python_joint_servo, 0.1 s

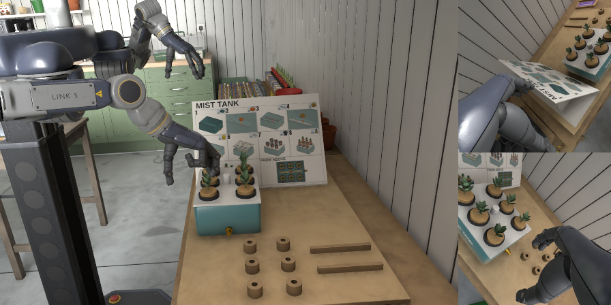R joints 96 102 -87 131 91 -48 17, 364 -256 218, 0 1 -100, 92 38 1, 80, tips 15 -1 124, 24 94 125, 6 94 126, -10 40 65, -22 39 59. L joints 87 95 -36 129 114 -93 29, 300 225 361, 0 0 -100, -92 40 0, 96, tips 15 12 123, 21 -106 124, 4 -106 125, -13 -107 122, -28 -104 102. Torso joints 558. Base. Camera 477 -1002 560, -3 93 -37, 100 1 -6
right.servo_j([1.679, 1.779, -1.527, 2.289, 1.585, -0.832, 0.289])
right.gripper.move(0.080)
right.move_thumb(0.015, -0.001, 0.124)
right.move_index(0.024, 0.094, 0.125)
right.move_middle(0.006, 0.094, 0.126)
right.move_ring(-0.010, 0.040, 0.065)
right.move_little(-0.022, 0.039, 0.059)
left.servo_j([1.521, 1.656, -0.622, 2.256, 1.992, -1.630, 0.507])
left.gripper.move(0.096)
left.move_thumb(0.015, 0.012, 0.123)
left.move_index(0.021, -0.106, 0.124)
left.move_middle(0.004, -0.106, 0.125)
left.move_ring(-0.013, -0.107, 0.122)
left.move_little(-0.028, -0.104, 0.102)
torso.move(0.558)
base.move(0.000, 0.000, 0.000)

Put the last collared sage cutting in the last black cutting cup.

right.servo_j([1.783, 1.786, -1.509, 2.283, 1.608, -0.851, 0.280])
right.move_middle(0.006, 0.095, 0.125)
right.move_ring(-0.010, 0.040, 0.066)
left.servo_j([1.518, 1.655, -0.627, 2.255, 1.988, -1.628, 0.506])
